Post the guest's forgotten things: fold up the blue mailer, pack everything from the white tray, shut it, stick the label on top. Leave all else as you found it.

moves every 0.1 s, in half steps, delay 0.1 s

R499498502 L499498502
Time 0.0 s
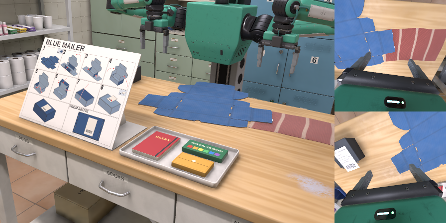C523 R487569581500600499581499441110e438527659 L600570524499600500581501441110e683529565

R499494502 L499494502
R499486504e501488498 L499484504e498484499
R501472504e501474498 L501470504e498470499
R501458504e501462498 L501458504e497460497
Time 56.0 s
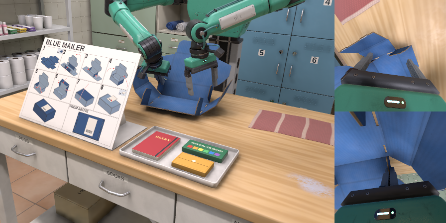C523 R497604575524581553408500540003e442527623 L536591522518598509420520443101e609503543

L493494489518438489500e466528505
L494492491516448491500
L494494493511462493500
L497498497505480496500
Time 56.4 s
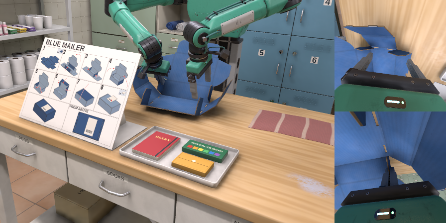C523 R497604575524581553408500540003e442527623 L534589520517594531454535418101e604508544

L500498500
hold
hold
hold
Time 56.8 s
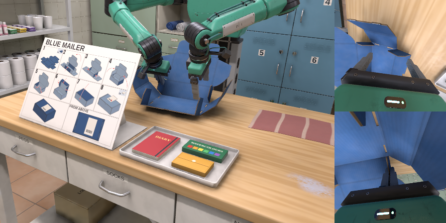C523 R497604575524581553408500540002e442527623 L534589519515593534462538415101e603510544

hold
L500500500
L498502499
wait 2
L502498501
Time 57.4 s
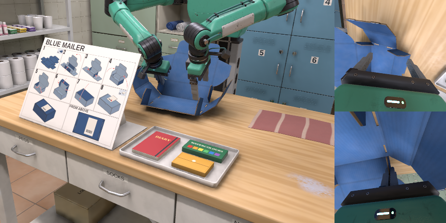C523 R497604575524581553408500540002e442527623 L533589519515593534462537415101e602510544

hold
L504508507500498500500
L508526514500494500500
L512536520
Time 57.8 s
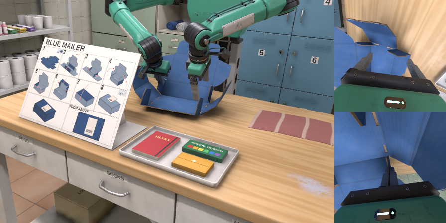C523 R497604575524581553408500540002e442527623 L533590519515593534463537415101e603510544

L511532518
L506518515
L506506515
L508502523500500500500
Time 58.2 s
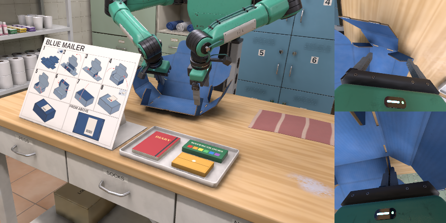C523 R497604575524581553408500540002e442527623 L535595522514593534464536414102e605513543

Re505506496 L513498534498500501500e520486497
R501508502 L517498541498500501500e526482497
L518500545498500501500e526486497
L518506545498500501500e524490498
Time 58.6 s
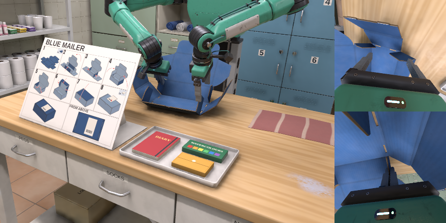C523 R497604576524581553408500540003e442527623 L537594526512595529464532412102e611508542

L518510545500500500500
R500508500502502499500 L521516546500502500500
R499508496510502497500 L521520546500502500500
R498508494517500495500 L520526544500500500500
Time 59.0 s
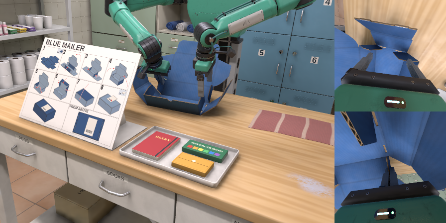C523 R497604575524581553408501540003e442527623 L540593534510597524463526411101e617504542

R497510490523500494500 L520530542500500500500
R498510494521502494500 L517528533
R499508498 L511522518
hold
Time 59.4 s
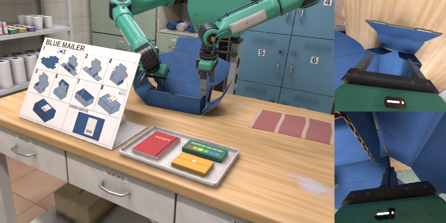C523 R496604574528571564408500540003e448531619 L543596542508598520463521410099e622503542

hold
hold
L504520507492498502500e498496501
L507526511481498507500
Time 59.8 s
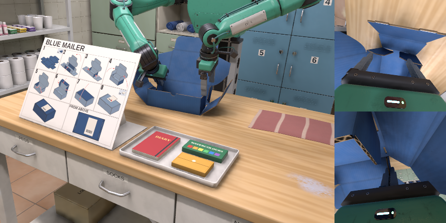C523 R496604573529571564409500540003e448532618 L543596542508598521463522410099e622503542

L506530509481498507500
R503508503501500502518 L505528503485500506500
L502524499492500502500
hold
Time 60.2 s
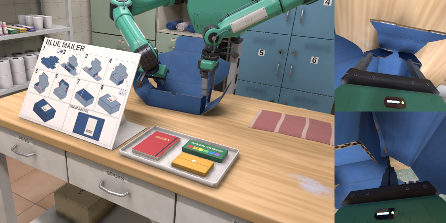C523 R496604574529571564408500540003e448532618 L543598543501600506463506407102e624499542

R499500498
R496494495 L504522499498500501496
R487472475 L503522497
R476444457496500501510 L502524493496500501492
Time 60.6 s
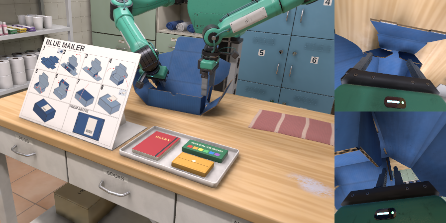C523 R496605573528571565408500540021e448532618 L543599544502600506463507407099e624499542

R463418462487498506500 L502524491
R446406486479496508500 L502524491494500502490
R426416512475496509500 L499526490
R411436532479496508500 L499526490492500502491
